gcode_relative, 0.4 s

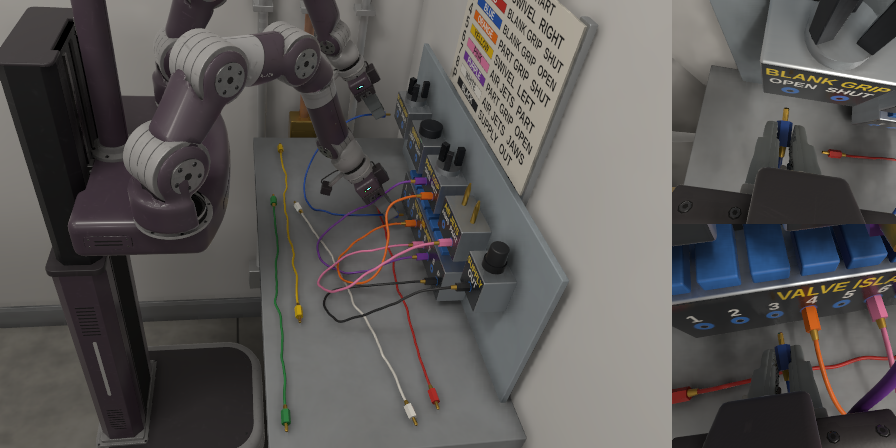R 512 29 59, 63 -13 -77, -3 -99 14, 15. L 514 273 178, 58 -1 -82, -2 -100 0, 15. Base. Camera 175 -955 888, 16 74 -65, 99 -13 9

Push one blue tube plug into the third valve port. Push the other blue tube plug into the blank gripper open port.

T1 G91 G1 X0.4 Y-1.4 Z-0.8 A0.0 B0.0 C0.0 S0.5
T2 G91 G1 X0.3 Y-2.1 Z0.7 A0.0 B0.0 C0.0 S0.5
